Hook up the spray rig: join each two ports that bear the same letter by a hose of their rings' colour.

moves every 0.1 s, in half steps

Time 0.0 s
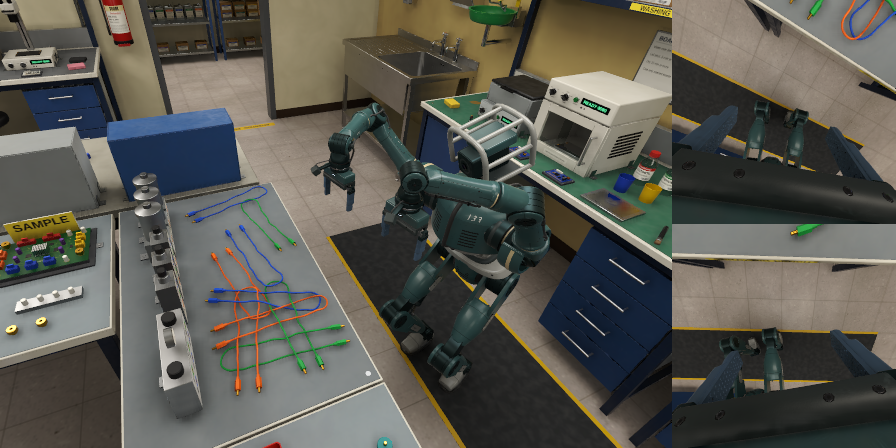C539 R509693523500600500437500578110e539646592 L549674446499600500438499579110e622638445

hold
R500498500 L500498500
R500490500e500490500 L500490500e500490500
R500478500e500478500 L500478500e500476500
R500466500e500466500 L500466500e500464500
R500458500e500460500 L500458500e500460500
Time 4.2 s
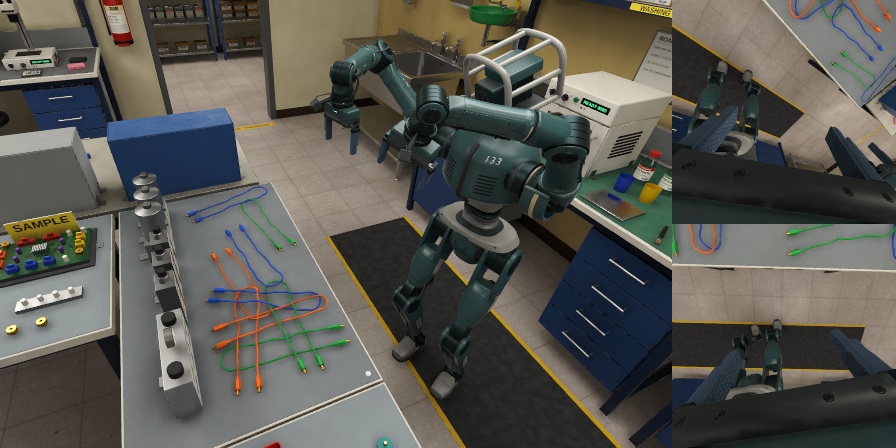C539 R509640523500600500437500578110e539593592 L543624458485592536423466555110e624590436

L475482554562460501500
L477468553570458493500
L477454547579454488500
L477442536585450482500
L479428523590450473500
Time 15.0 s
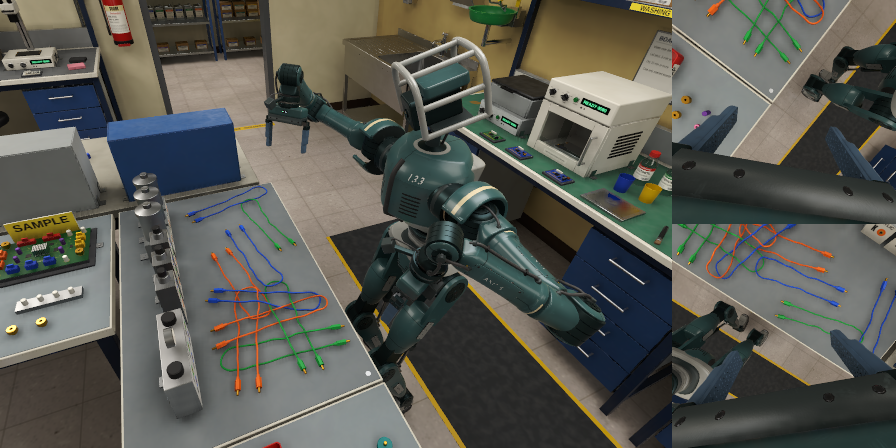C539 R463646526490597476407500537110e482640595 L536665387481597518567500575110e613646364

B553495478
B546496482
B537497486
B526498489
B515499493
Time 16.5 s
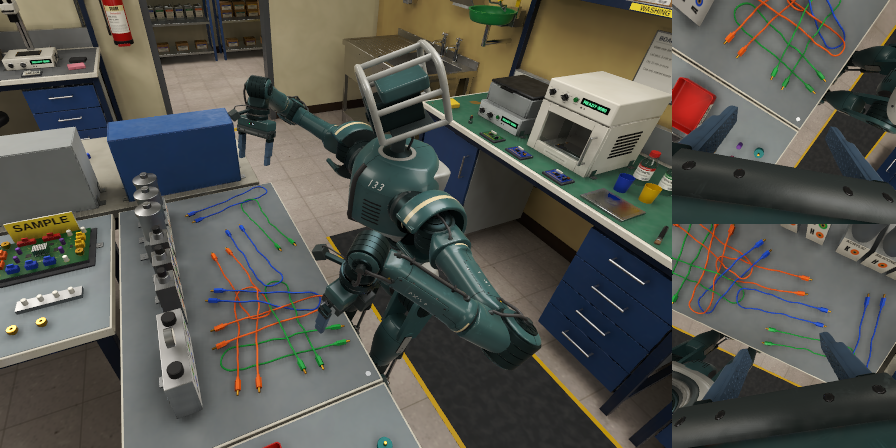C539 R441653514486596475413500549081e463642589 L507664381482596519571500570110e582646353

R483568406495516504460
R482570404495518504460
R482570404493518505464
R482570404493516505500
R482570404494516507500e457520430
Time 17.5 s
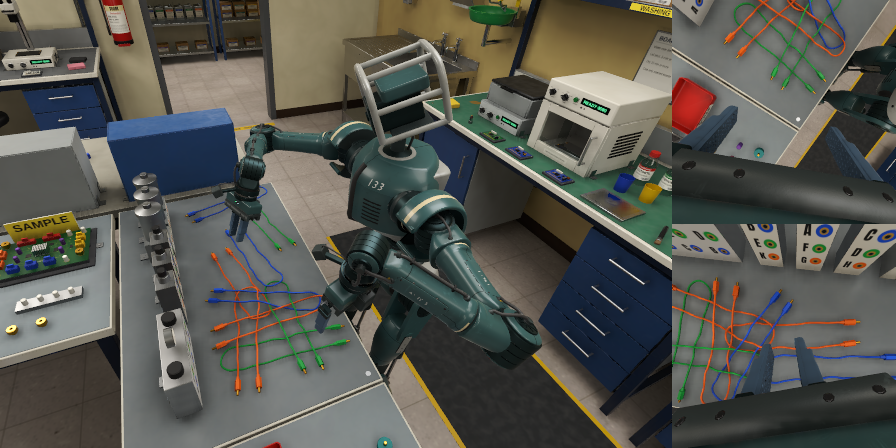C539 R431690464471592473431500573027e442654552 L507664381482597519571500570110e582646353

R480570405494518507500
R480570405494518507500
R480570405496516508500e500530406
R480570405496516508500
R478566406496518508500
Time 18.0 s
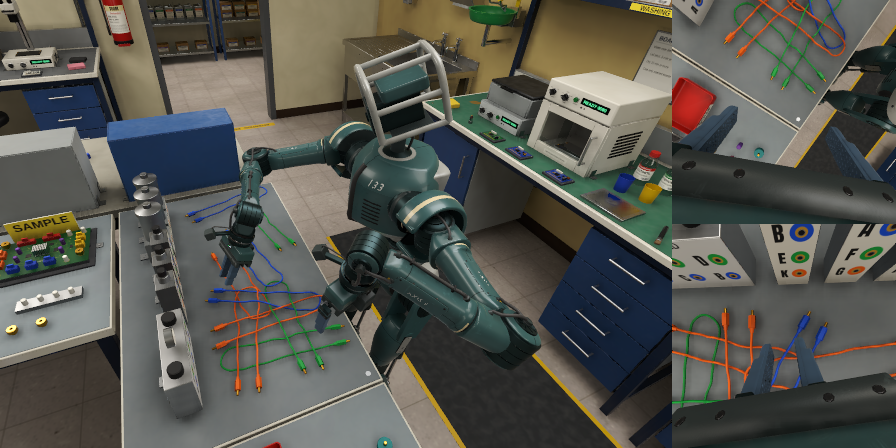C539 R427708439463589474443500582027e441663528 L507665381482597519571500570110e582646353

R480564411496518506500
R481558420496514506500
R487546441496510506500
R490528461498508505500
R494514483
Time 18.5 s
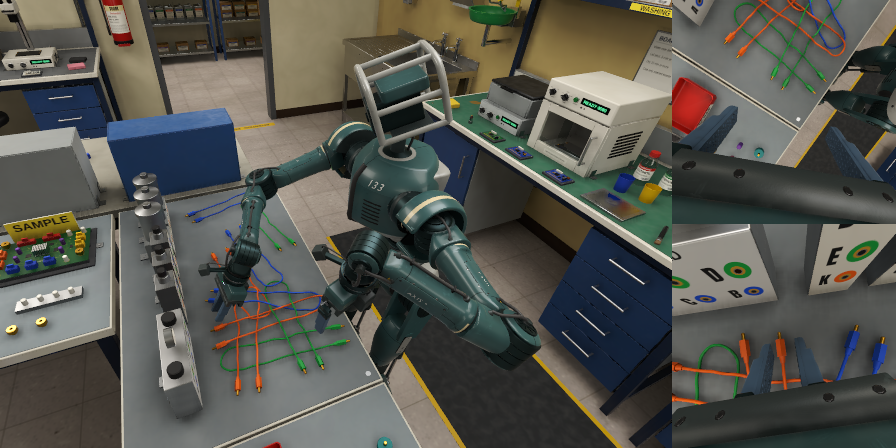C539 R423721421456587477453500588027e447670509 L507664381482596519571500570110e582646353

R496504495
hold
hold
R500516496504504492496
R502534493507506485500
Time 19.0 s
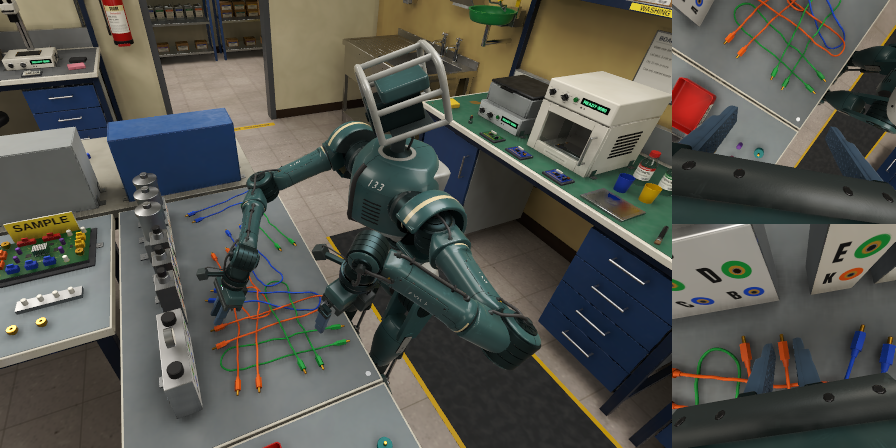C539 R423724420458588479455500589023e448670507 L507664381482596519571500570110e582646353

R504544494507506485500
R503544497505504492500e512508485
R502536499
R500526500
R500516500
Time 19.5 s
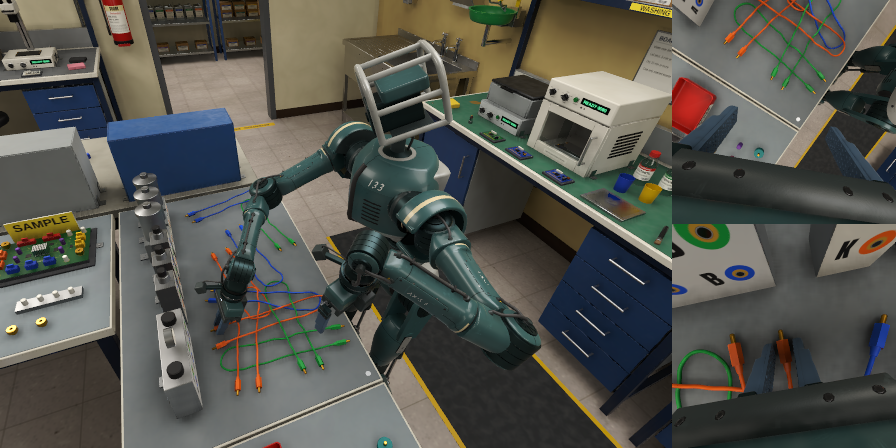C539 R423733419463591483457500590023e451673502 L507664381482596519571500570110e582646353

hold
R498506501499500498477
hold
R499506503502500499500
hold
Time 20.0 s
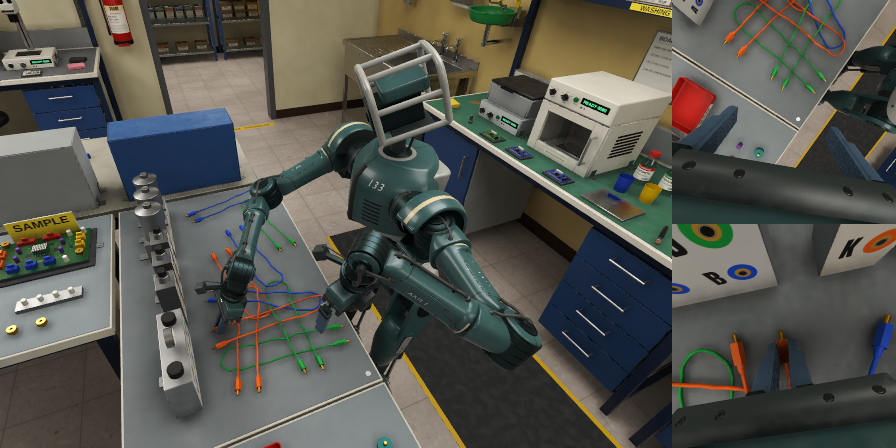C539 R424733418464591482457501590012e451673502 L507664381482596519571500570110e582646353

hold
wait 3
R497488503
R497468503500500500500
R495440508
R489422523
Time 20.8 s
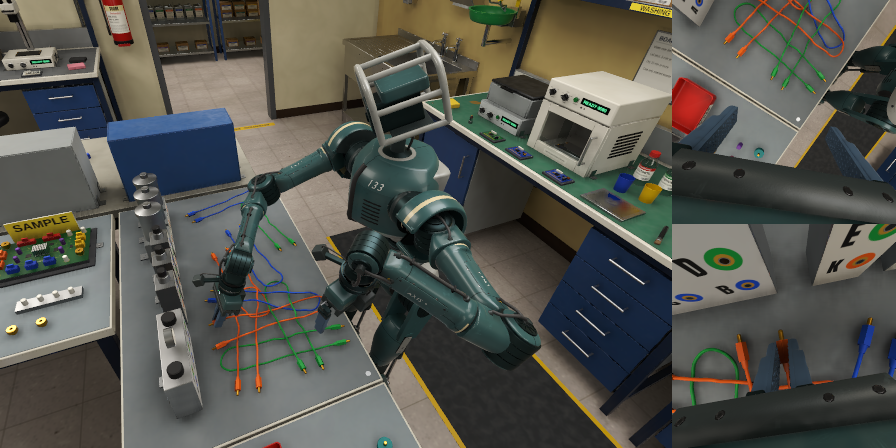C539 R423725420463591482457501590012e449671504 L507665381482596519571500570110e582646353

R479412546
R469412567501502502500e467458567
R463424586499502503500e468462582
R458436599499502503500e474468597
R453458609e483480604
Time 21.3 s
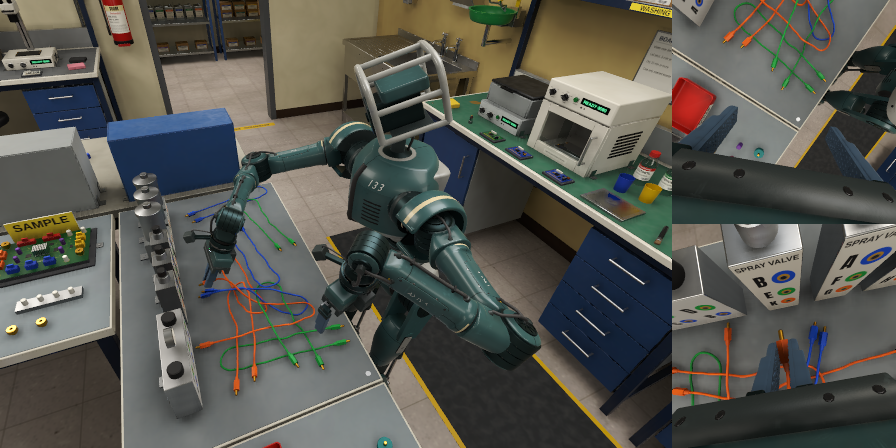C539 R414705441461590481458501591012e442662523 L507665381482596519571500570110e582646353

R452476612499500503500e493488607
R451490616e502494610
R450498619499502503500e510496609
R448500619499502503500e518496606
R448502619500502504500e525494604
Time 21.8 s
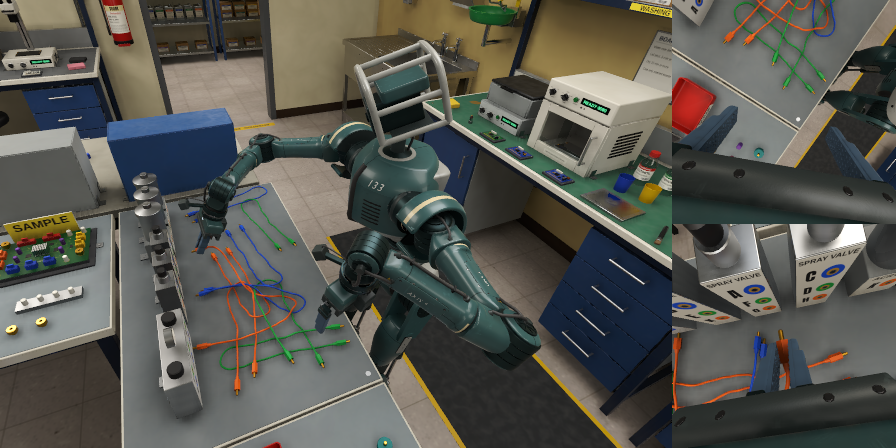C539 R401703471458589480458501591012e443660552 L507665381482596519571500570110e582647353

R450506619
R451514616499502503500
R453530611499502503500
R455550604500500504500
R459566592
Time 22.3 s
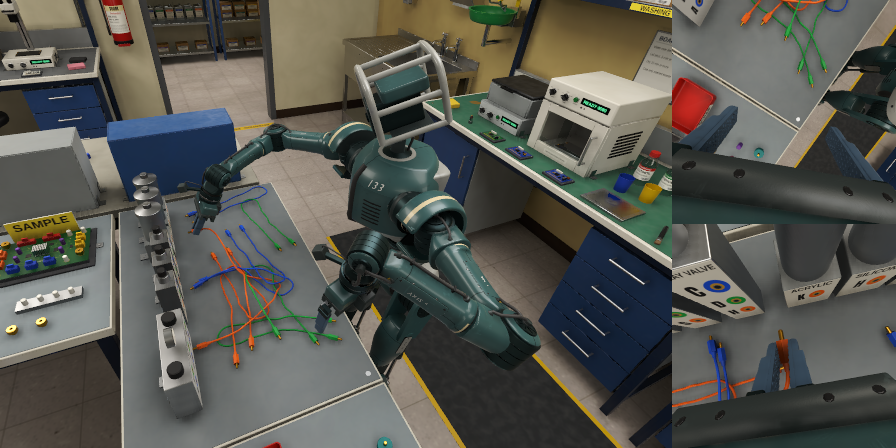C539 R388711500455587480459500591012e452660573 L507664381482596519571500570110e581647353

R460574577
R461570551501502502500e510512509
R463556526
R470536505
R479520495
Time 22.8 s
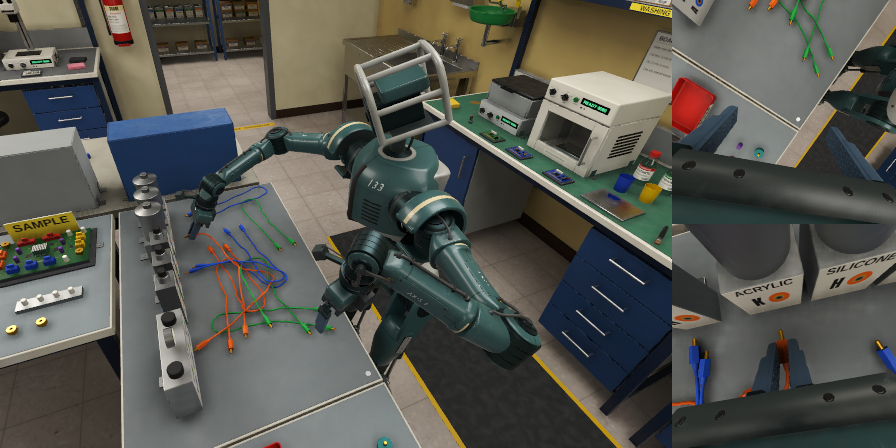C539 R379725509455587480460500592012e454664575 L507665381482596519571500570110e582646353

R488508496
hold
hold
hold
R484496497496498508500
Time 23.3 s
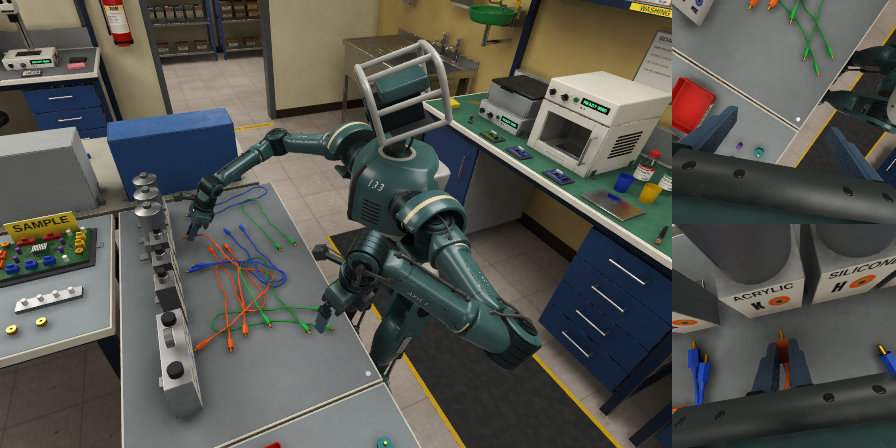C539 R378725508454587480460500592012e453665574 L507664381482596519571500570110e582646353

R467492497494498513500
R466494495
R474496493
R479498491
R479498491
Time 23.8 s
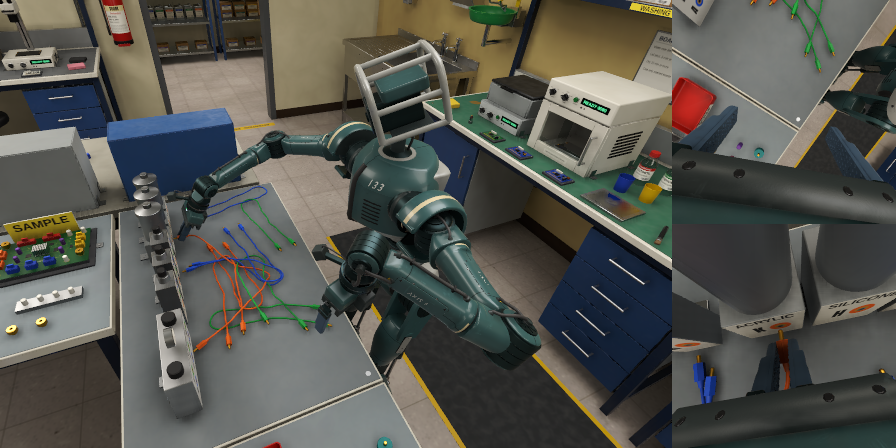C539 R371724507450584478459500591012e451666571 L507664381482596519571500570110e582646353

R480500492
R478500491499500503500
R474500488496498508500
R469500486494498513500
R467498486500502500500
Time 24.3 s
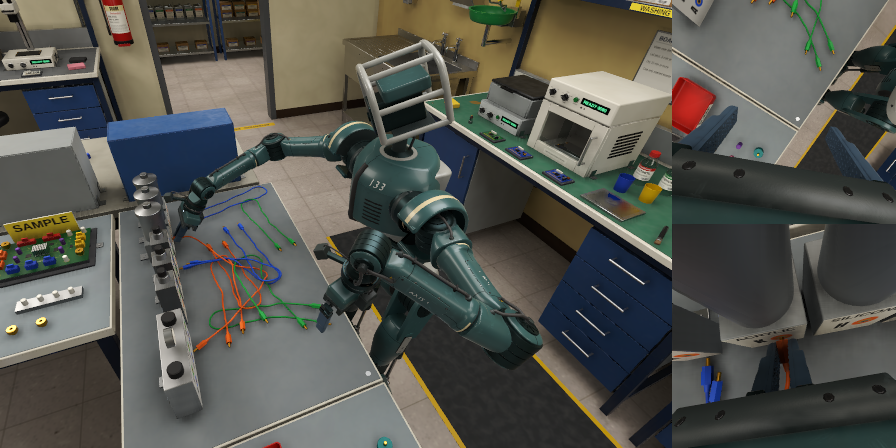C539 R368725506448582477459500591012e450667568 L508664381481596519571500570110e582646353

R464494483506504487500
R465496485501502497500
R469500486494498517500
R483500494492498518500
R500498500495498508500e508492523
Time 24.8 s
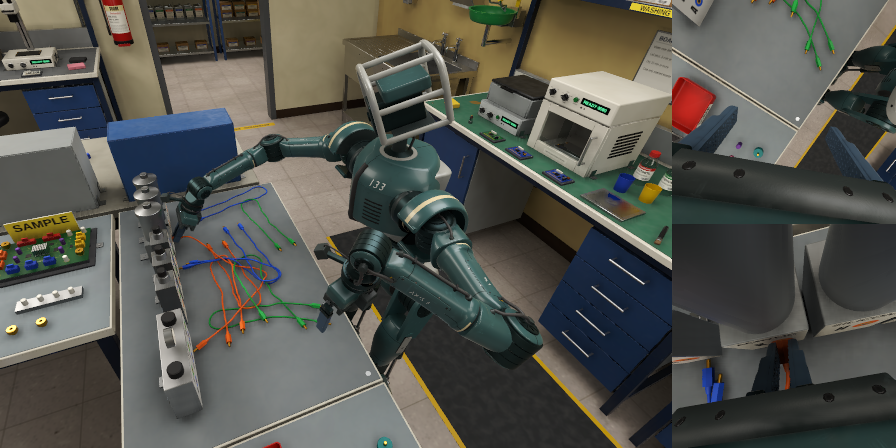C539 R367725505450584478459500591012e449667565 L508664381482596519571500570110e582646353

R502498499497500503500
hold
hold
hold
R501498497498498501515
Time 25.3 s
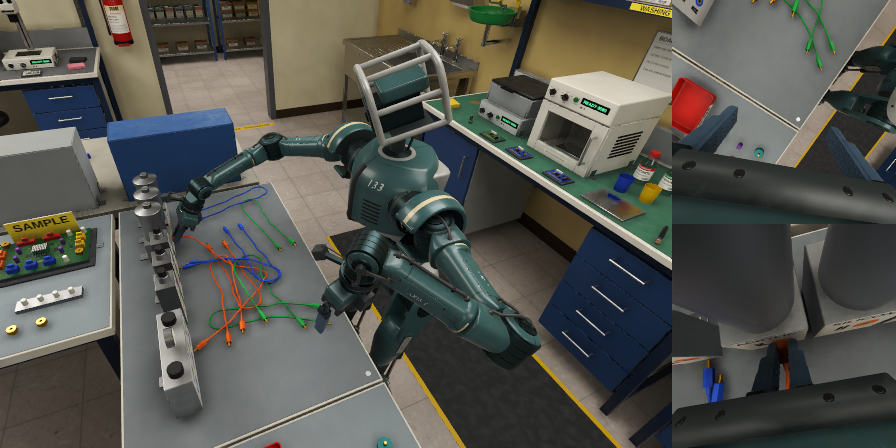C539 R367725505450584478460500592012e449665567 L507664381482596519571500570110e582646353

R501498497
R500500500
R499500503
R504492505
R512478504
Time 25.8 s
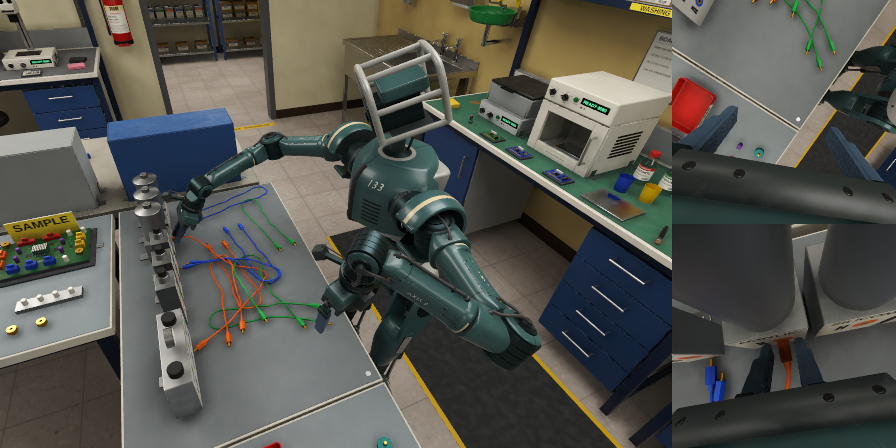C539 R368723505450583477459500591027e450665567 L507665381482596519571500570110e582646353

R524462502
R534452494502500499503
R547458472502496499500
R557470447503494501500
R565486423504492500500
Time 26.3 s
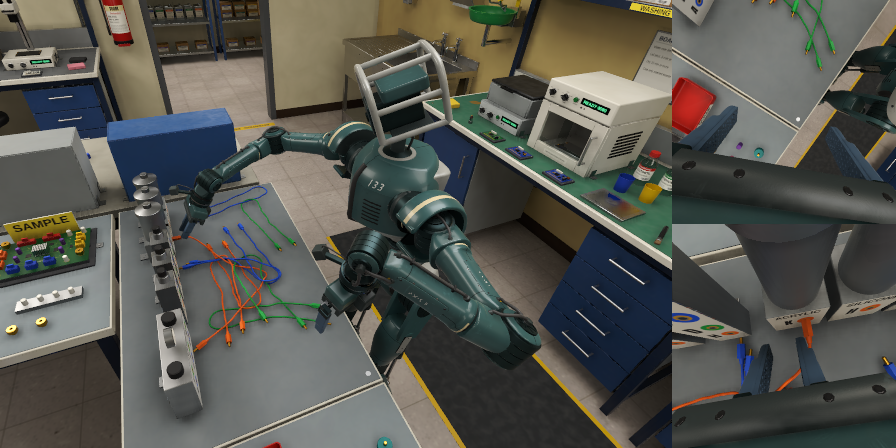C539 R379713498450583477457499590030e451662572 L507664381482596519571500570110e582646353

R568494407504490500500
R565500399504488500500e478506453
R562502396504488500500e473504439
R557500394506490500500
R554500391506490500500
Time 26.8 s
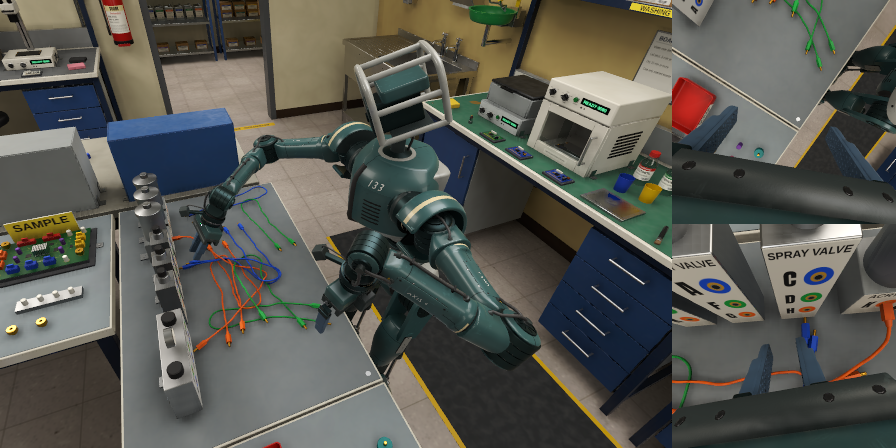C539 R396713471452585477448494585030e445664558 L507665381482597519571500570110e582647353

R551498390504488500500
R551500390505488502500
R551500390505490502500e488500404
R549498390505490502500
R547498389504488500500
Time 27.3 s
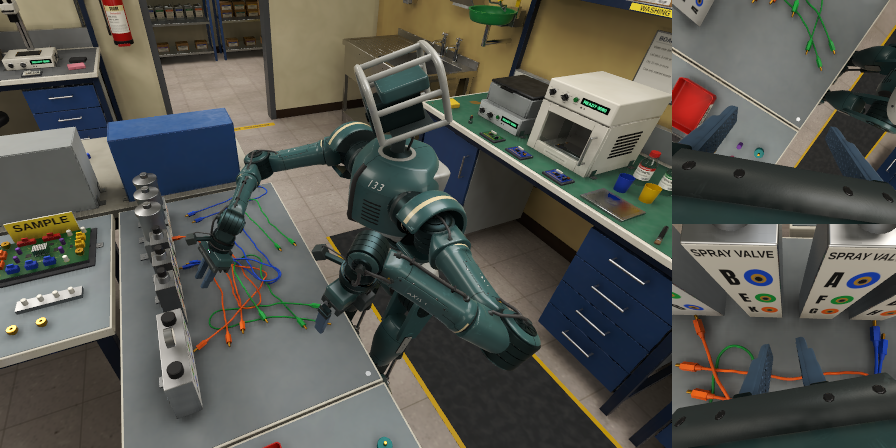C539 R409713442453585476440489579030e442665533 L507664381482597519571500570110e581647353

R542500389504488500500
R533506388503490503500
R522512387503490503500e528496390
R512524393503490503500
R503528403503492503500
